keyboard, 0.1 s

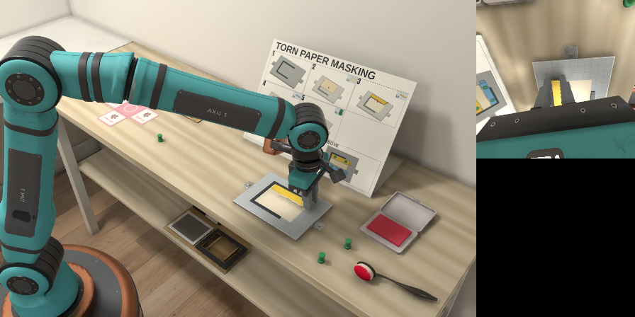R 146 776 794, 10 99 2, -57 8 -82, 17. Camera 808, -2 63 78, 100 4 0

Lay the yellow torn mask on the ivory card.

> a1 f1 w2 x1
